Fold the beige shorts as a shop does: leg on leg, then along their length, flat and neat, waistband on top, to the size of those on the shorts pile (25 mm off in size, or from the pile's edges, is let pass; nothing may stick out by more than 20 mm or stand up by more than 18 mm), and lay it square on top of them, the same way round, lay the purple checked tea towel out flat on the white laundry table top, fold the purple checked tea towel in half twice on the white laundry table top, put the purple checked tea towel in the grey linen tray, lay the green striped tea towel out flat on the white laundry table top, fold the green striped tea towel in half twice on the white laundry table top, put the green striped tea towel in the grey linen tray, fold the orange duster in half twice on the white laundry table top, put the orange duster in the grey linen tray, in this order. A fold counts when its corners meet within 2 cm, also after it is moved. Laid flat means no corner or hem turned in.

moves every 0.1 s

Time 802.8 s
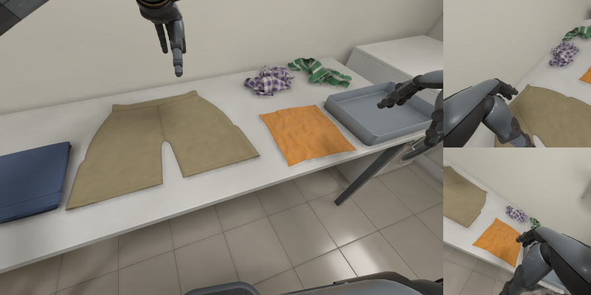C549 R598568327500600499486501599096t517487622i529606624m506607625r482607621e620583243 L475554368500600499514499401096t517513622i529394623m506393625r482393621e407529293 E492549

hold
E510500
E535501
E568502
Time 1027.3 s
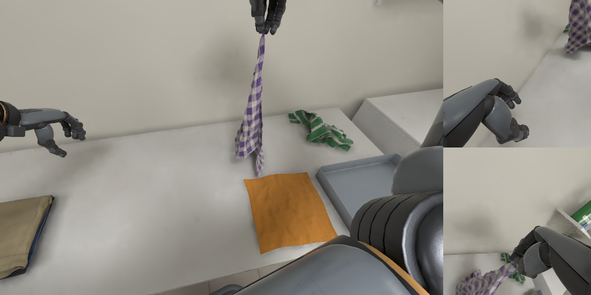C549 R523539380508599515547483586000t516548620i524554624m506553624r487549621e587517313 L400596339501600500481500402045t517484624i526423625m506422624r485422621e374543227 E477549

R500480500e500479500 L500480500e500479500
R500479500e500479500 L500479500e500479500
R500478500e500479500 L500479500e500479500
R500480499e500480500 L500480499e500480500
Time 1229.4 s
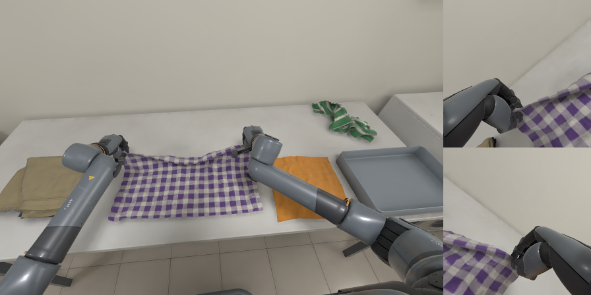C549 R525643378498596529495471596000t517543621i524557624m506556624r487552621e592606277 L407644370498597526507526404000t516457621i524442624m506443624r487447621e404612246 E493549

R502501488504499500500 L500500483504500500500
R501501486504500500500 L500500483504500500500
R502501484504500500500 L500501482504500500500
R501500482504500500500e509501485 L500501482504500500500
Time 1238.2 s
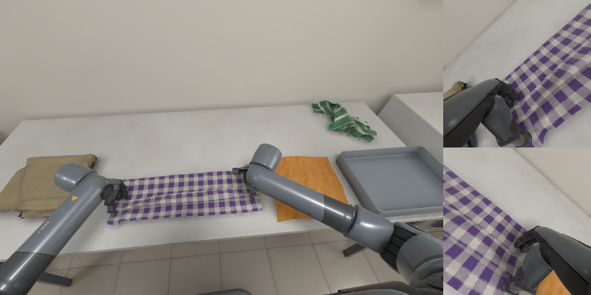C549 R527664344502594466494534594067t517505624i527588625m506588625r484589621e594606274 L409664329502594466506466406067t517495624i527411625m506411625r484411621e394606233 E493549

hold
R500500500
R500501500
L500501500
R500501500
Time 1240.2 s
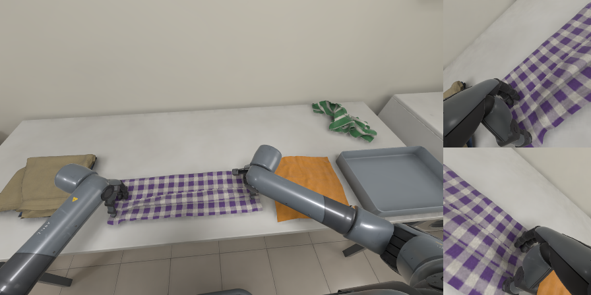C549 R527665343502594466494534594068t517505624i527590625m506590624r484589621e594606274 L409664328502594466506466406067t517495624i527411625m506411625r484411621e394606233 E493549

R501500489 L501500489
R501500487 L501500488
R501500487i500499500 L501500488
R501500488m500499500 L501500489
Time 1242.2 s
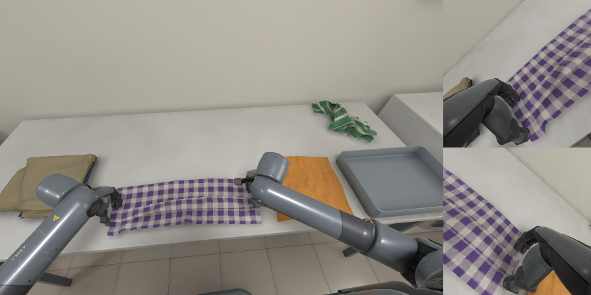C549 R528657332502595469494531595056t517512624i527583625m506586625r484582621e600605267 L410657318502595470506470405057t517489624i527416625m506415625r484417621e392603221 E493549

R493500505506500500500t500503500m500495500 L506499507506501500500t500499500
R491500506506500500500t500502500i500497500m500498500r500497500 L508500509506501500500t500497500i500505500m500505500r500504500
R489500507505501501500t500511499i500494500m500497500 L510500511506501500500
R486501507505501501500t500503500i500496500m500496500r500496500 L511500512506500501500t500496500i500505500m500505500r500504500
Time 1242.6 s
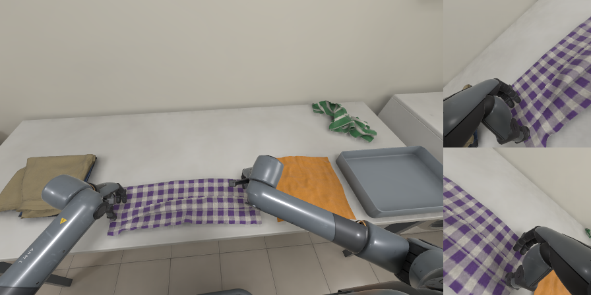C549 R523657335501597477495523597045t517518623i526578625m506582625r485579621e598607267 L414657322502598479505479402050t517486624i527420625m506420625r485421621e394605220 E493549

R485501508506500500500t500501500m500495500 L512501513506500501500t500499500i500501500m500501500
R485500508506500500500t499500500i500497500m500495500r500496500 L514501513506501500500t500493499i500504499m500502499r500504500
R484500508506500501500t500499500i500499500m500498500 L515500512506501500500t500499500i500502500m500502500r500502500
R483500507506500501500t500506500i500497500r500495500e491503506 L514500512506500500500t500496500i500505500m500505500r500505500
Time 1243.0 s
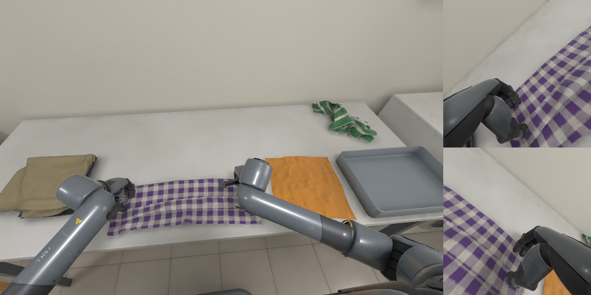C549 R516658339501599486495514599042t517518624i526575625m506577625r485575621e593609269 L420657328501599487504487401043t517482623i526423624m506422624r485424621e397608222 E493549

R484500506506500500500t500501500m500498500r500498500 L515500512506501500500t500497500i500504500
R484500506506501500500t500504500i500495500m500495500r500495500 L515500511506501501500t500496500i500505500m500505500r500505500
R485501505506501501500t500503500 L514501508506500501500t500496500i500504500m500505500
R486501503506500501500t500504500i500495500m500495500r500495500 L513501506506500500500t500497500i500504500m500505500r500504500
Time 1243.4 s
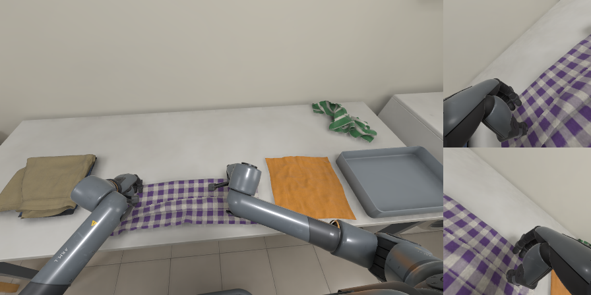C549 R509658342500600495495505600033t517522624i526571625m506573625r485570621e588611271 L426657333500600496504496400033t517478623i526429625m506428625r485429621e401611224 E493549

R487501501505500500500t500504500i500496500m500495500 L513501504505501500500t500497500i500504500m500505500
R488502500504500500500t500504499m500498500r500496500 L512502503504501500500t500496500i500504500m500505500r500505500
R489506500503500500500t501513497i499493498m500496499 L510505502503500500500t500496500i500504500m500504500
R490509499t500503500i500496500m500496500r500496500 L509509501t500496500i500504500m500505500r500504500
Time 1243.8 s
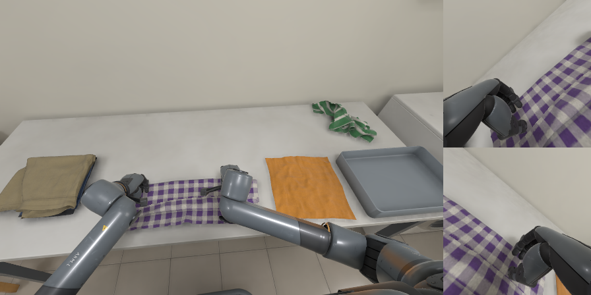C549 R504660342500600500495500600020t517530622i525565624m506568624r486566621e585613272 L431659334500600502503502400024t517474624i525434624m506434625r486434621e404613223 E493549

R492511499t500502501m500495500 L509511500t500496500i500503500m500503500
R493511499t499499501i500499501m500496500r500497500 L508511500t500496500i500503500m500503500r500502500
R495509499t500502500i500499500m500499500 L506509500m500501500
R497506500t501510497i500495498m500498499 L504506501t500492498i500505499m500503499
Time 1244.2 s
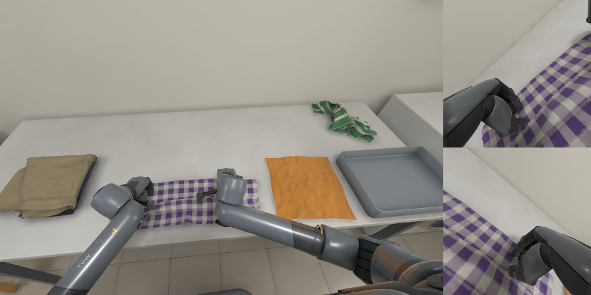C549 R501664342500600500495500600017t517530623i525563625m506564624r486563621e582614272 L434663334500600502503502400017t517470624i525437624m506437625r486436621e406615223 E493549

R498503500t500501500i500499500m500500501 Lt500499500i500501500m500501500
Rt500503500i500498500m500499500 L500501500t500495499i500502500m500502500
Rt500505499i500497500m500498500 Lt500503501i500498501m500499501
Rt500497501i500501501m500499500 L500500499m500499500
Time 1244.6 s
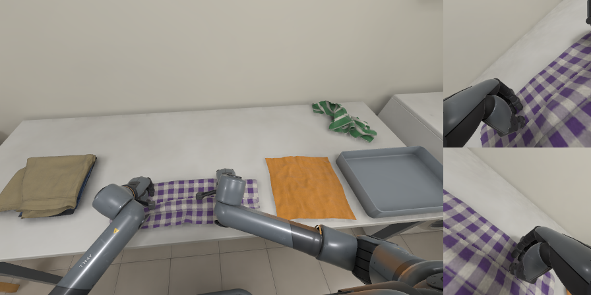C549 R501665342500600500495500600008t517537622i525559624m506563624r486563621e581615272 L434664334500600502503502400012t517467623i525438625m506438625r486437621e407615223 E493549

hold
R500502498 L500502499
R501504497 L500504498
R501504496500500501500 L500504497
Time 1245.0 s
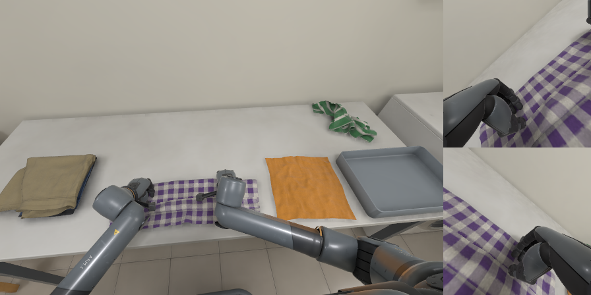C549 R501666341500600500495500600015t517531623i525562625m506563625r486563621e581615271 L434665334500600502503502400016t517469624i525437625m506437624r486437621e407615223 E493549

R500504496 L501504497
R500504496 L501504498500501500500
R500504497 L500504498
R501503498
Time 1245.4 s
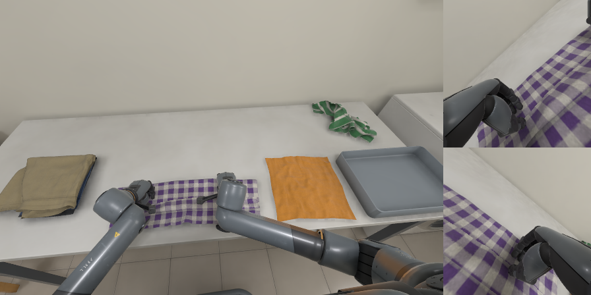C549 R501667339499600500495500600015t517531624i525562625m506563625r486563621e582615270 L435666333500600502502502400016t517469624i525437625m506437624r486437621e407615222 E493549

hold
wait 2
R500500500 L500501500
R500502500 L500502500
R500503500 L501502500
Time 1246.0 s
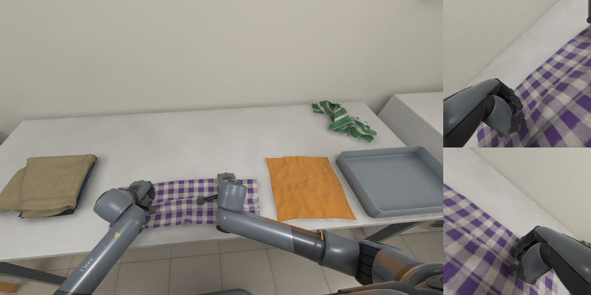C549 R501668339500600500495500600015t517531624i525562625m506563625r486563621e582615269 L435667333500600502502502400016t517469624i525437625m506437624r486437621e407615222 E493549

R500503500 L500502500
R500503500 L500503500
R500504500 L500503500
L500503500
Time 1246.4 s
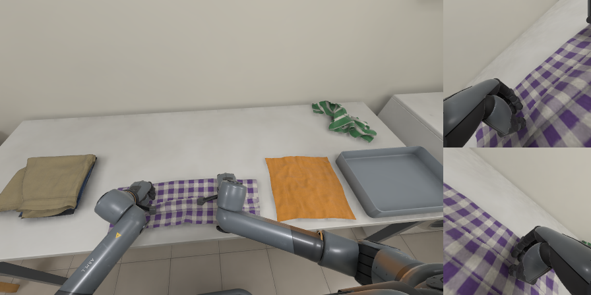C549 R501668340499600500495499600015t517531623i525562625m506563625r486563621e581615270 L435668333500600502502502400015t517469623i525437625m506437624r486437621e408616222 E493549

Rt500499500
Ri500501499
L500504500
R500503500 L500503500t500501500
hold
Rt500499501
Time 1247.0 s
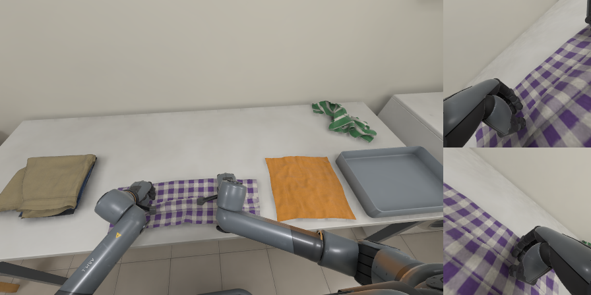C549 R501668340499600500495500600015t517531623i525563624m506563625r486563621e581615270 L435668333500600502502502400015t517469623i525437625m506437624r486437621e408616222 E493549

Ri500501501r500499500 Li500500499
Rt501504499i500499500m500498499r500495500 Lt500501501
Rt501505499i500498500
Rt501504499r500495500
Rt500501500i500499500m500499500
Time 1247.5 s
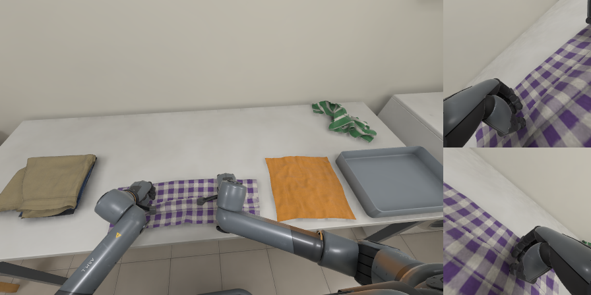C549 R501668340499600500495500600010t517535623i525562624m506561624r486558621e581615270 L435668333500600502502502400015t517469624i525437624m506437624r486437621e408616222 E493549

Rt500499500
Ri500501500
R500503501499500500500t500498500 Li500500501
R500503501498500500500t500498501 L499503500499500500500
R500503501498500500500 L499503500498500500500
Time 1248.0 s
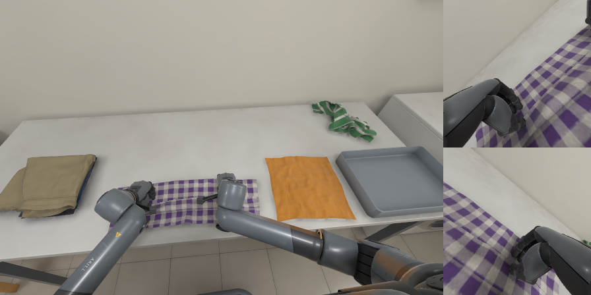C549 R501669340499600499495501600011t517534623i525562624m506560624r487557621e581615270 L435668333500600501502501400015t517469624i525437625m506437624r486437621e407616222 E493549

R500503500 Lt500502500
L500503500
hold
R500504500
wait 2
R501504499 Lt500504500i500497499m500498500r500498500
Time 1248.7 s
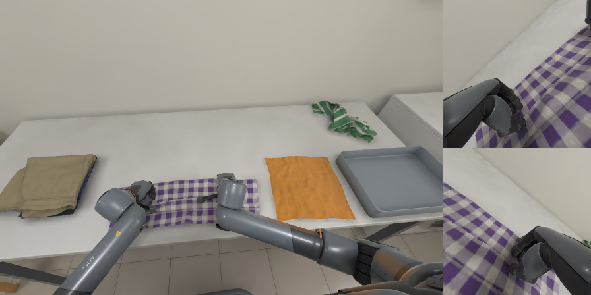C549 R501669340499600498495502600011t517534623i525562624m506560624r487557621e581615270 L435668333500600500502500400015t517469623i525437625m506437624r486437621e407616223 E493549

R501504498t500497501i500501501m500502501r500503500 L500503499t500505500i500496499
R500504497t500494501i500503501m500505501r499508500 L500503497t500507500i501494499m500496500r500496500
R500504497t500492500i500505500m500507500r499510500 L500503496t500508501i500495500
R501504496t500493500i500504500m500505500r499507500 Lt500510501i500496501m500495500r500496500
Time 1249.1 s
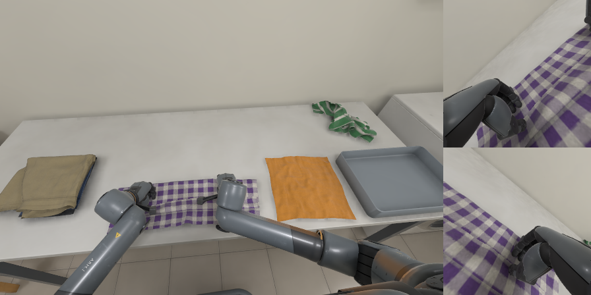C549 R501668339499600499495501600017t517531623i525565624m506565624r486565621e581615270 L435668332500600500502500400024t517473623i525432624m506434624r486433621e407615222 E493549

R501504496t500490500i501507500m500507500r499507500 L499503497t500509501
R500504496r500503500 L499504496t500511501i500497501m500495501r500496500
R500504496t500488501i501508500m500508500r500505500 L500504496i500497500m500497500r500497500
R500504496t500489501i501507500m500507501 L500503496t500511500i501494500m500496500r500495500
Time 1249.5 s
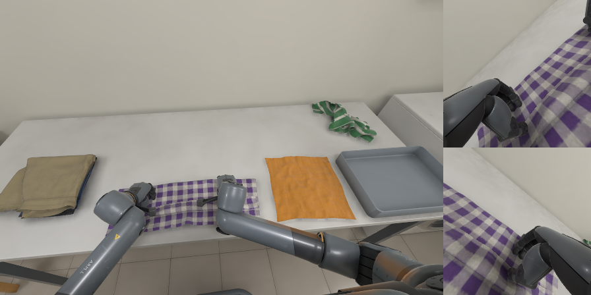C549 R501669338499600499495501600031t517524623i526571624m506571624r485570621e582616269 L435668331500600500502500400034t517479624i526430625m506429625r485429621e407615221 E493549

R501504497t500488501i501509500m500509501r500505500 L500504496500500500500t500510500i501494500m500496500
R501504497500500499500t500487500i501509500m500509500r500505500 L499504496t501509500i501493500m500496500r500496500
R501504497t499487500i501509500m500509500r500505500 L500503496t500509500i501493500m500496500r500497500
R500504497t499487500i501508500m500509500r500505500 L500503496t500511500i501492500m500494500r500496500
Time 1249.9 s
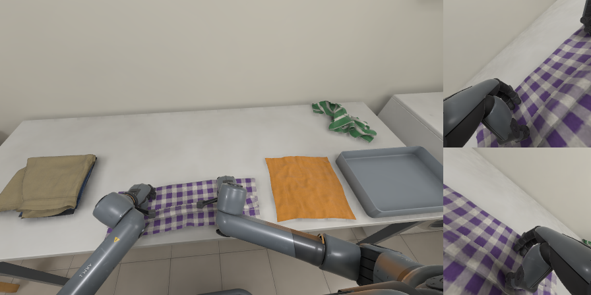C549 R501669336500600499495501600048t517514623i527579624m506579624r485576621e582616268 L435668330500600501502501400046t517486623i526422624m506424624r485424621e407615220 E493549

R500504497500500500500t499489500m500507500 L500503497i501493500m500496500
R501504496t500489500i501507500m500508501r500505500 L500503497t500509500i501493500m500495500r500495500
R501503496 L500503497m500495500
Rt500495501m500506501r500502500 L500503497
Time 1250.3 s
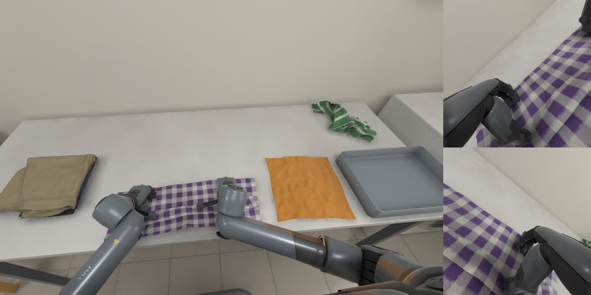C549 R501669335499600499495501600063t517506623i527586624m506586624r484581621e582616267 L435668329500600501502501400059t517493623i527416624m506419624r484419621e407615219 E493549

R501504498t500508500i500496500m500499500r500497500 Lt500503500i500497500m500498500
Rt501519499i499490500m500495500 Lt500494500i500503500m500502500r500505500
Rt502528496i499484499m500492499 L499503499t500487500i499507500m500504500
Rt502528495i499485499m500492499 Lt501481499i499511500m500506500
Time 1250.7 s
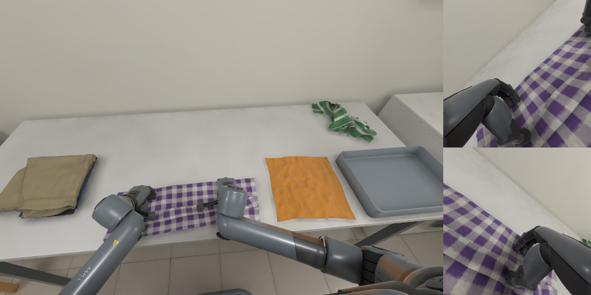C549 R501669335499600499495501600036t517525622i526575624m506580623r485578621e582616267 L435668328500600500502500400051t517488623i527419624m506421624r485423621e407615219 E493549

Rt501517497m500493500r500496500 Lt501483499
Rt500504500m500494500r501493500 Lt501489499i500506500m500504500r500504500
Rt499496503i500499501m500495501r501492500 Lt500496500i500504500m500504500r501506500
Rt499495502r501493500 Lm500504500r501507500
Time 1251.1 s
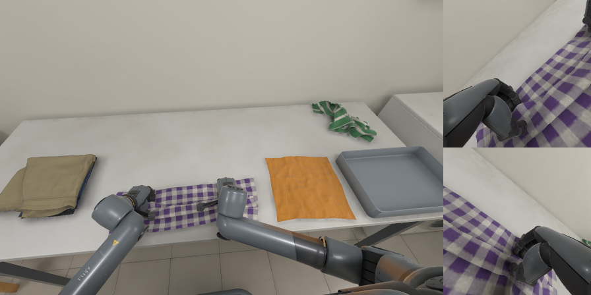C549 R501669335499600500495500600021t518533621i525568624m506573624r485571621e582616267 L435668328500600501502501400033t517476623i526426624m506426624r485428621e407615218 E493549

Rt499495502i500500501m500498501r500495500 Lt500501500m500504500
Rm500498500r500496500 Li500502500r500504500
Rt500496501 L500504500m500502500r500503500
Rt500496501m500499500r500498500 Lt500502501i500501500
hold
Rt500496501 Lt500502501
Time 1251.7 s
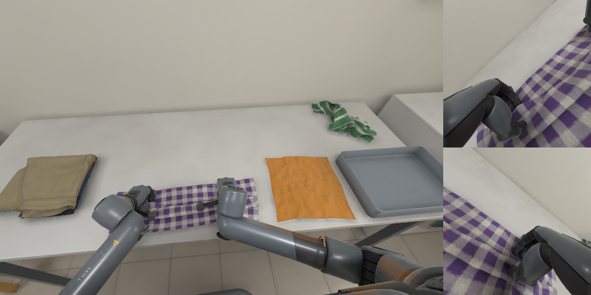C549 R501669335499600499495500600023t517530622i525568624m506571624r486565621e582616267 L435668328500600501502501400031t517476623i526427624m506430624r486433621e407615218 E493549

Ri500501500 Lm500501500r500501500
Rt500496501
Rt499495501
Rt499492502i500505501m500503501r500505500 Lt500505500i500498500m500496500r500495500
Rt499487502i501509501m500507501r499510500 Lt500509500i501494500m500492500r499490500
Rt500485501i501510501m500508501r499513500 Lt500510500i501493500m500490500r499490500
Rt500486500i501509500m500507500r499510500 Lt500510500i501493500r499490500
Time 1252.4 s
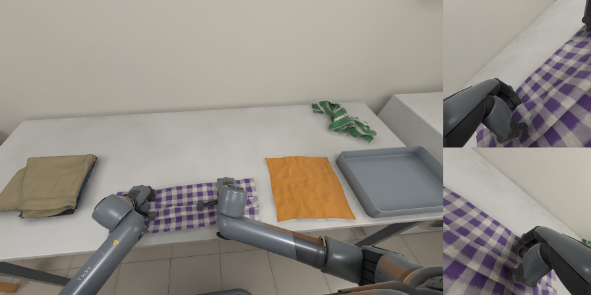C549 R501668335499600499495501600037t517523624i526575625m506576625r485574621e582616267 L435668329500600501502501400041t517481623i526423624m506424624r485426621e407615218 E493549

Rt500487500i501506500m500505500 Lt500508501i500495501
Rt500491500i500505500 Lt500507501i500496500
Rt500493500i500503500m500503500 Lt500506501
R500504500t500501500i500501500m500501500r500497500 Lt500501501r500501500
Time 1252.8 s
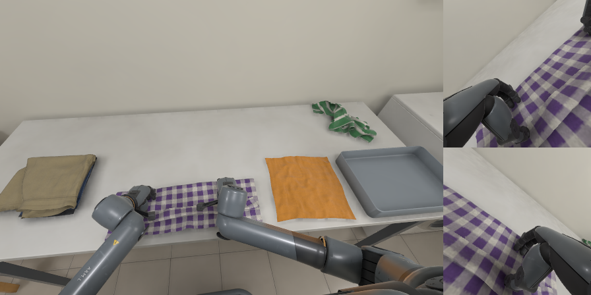C549 R501668335499600499495501600053t517511623i527581625m506581624r485579621e582616267 L435668329500600501502501400052t517488624i527419625m506420624r484420621e407615218 E493549

R500503500t500509500i500497500m500498500r500495500 L499503499t500494500i500503500m500501500r500505500
R501502500t501518498i499492499m500495499 L499502499t501487499i499507500m500502500
R501500500t502527495i499486498m500493499 L499500500t501479496i499512499m500505499
R501493501t502526494i499486498m500492499r500498500 L499492500t502474494i499513498m500507499r500502500
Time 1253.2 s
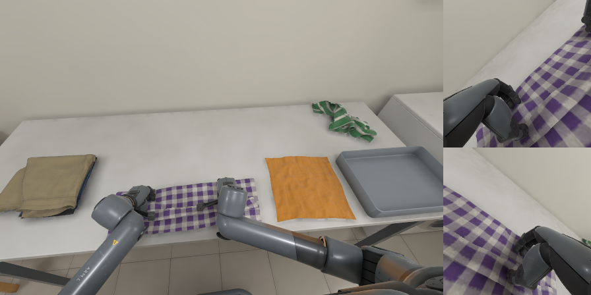C549 R501668335500600499495501600032t517526622i526573624m506577624r485575621e583616267 L435668328500600500502500400038t517478623i526424624m506422624r485425621e407615218 E493549

R503477501t501515497m500493500r500496500 L497477500t501482496i499510498m500507499r500504500
R506468501t499482503i501508501m500501501r500502500 L494469501501499500500t499513503i500496501m500500501r500499500
R509474503t498477505 L490475502i501492502
R507487504t499480504 L492488502500499500500
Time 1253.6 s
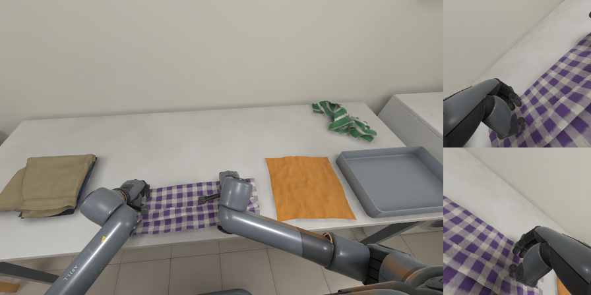C549 R503659335499600499495501600023t518532621i526570624m506573624r485574621e585615267 L433658328500600501503501400025t517469622i526430624m506427624r485426621e404613218 E493549

R503497502
Lm500499500
hold
L500500499
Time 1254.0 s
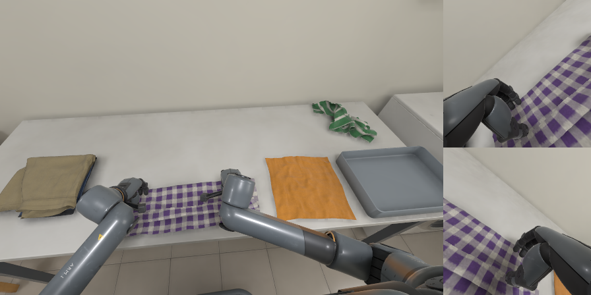C549 R505657336500600499495501600041t517518624i526576624m506575624r485576621e586614267 L431656329500600501504501400041t516482624i526425625m506424624r485424621e404613218 E493549

R503500503 L497500502
R508500510 L491500508500499500500
R513500518500499500500m500501500 L484500514500497500500i500499500
R517501524 L479500517500496500500
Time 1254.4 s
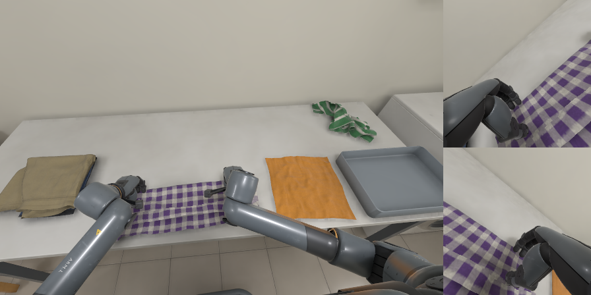C549 R508657340500600499495501600041t517518624i526576624m506575624r485576621e587613268 L427656332500600501506501400041t516482624i526424625m506424624r485424621e403613221 E493549

R520502525500499500500t500499500 L477501517500496500500t500501500m500499500r500499500
R520502522 L478502515500496500500
R518502516501499500500m500501500r500501500 L480503511500496500500
R517504511501498500500 L482503508500496501500
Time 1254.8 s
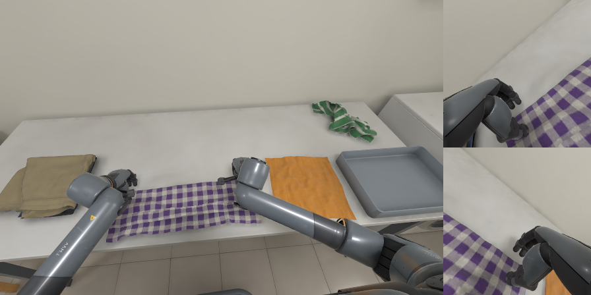C549 R516658349500600499493501600043t517517624i526576624m506576624r485576621e591610270 L418657338500600500512500401043t516483624i526424625m506423624r485423621e402612226 E493549

R515507507 L485505504500497501500
R512510504 L488509501500498500500
R509512501 L491512499
R506511500e504498499 L494512499
